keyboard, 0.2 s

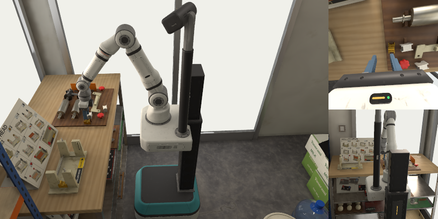R -469 996 1199, -10 99 -3, -1 3 100, 39. Base. Camera 1099, 0 62 78, 100 -1 0

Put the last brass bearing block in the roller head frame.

> d2 f24 w23 e1 l3
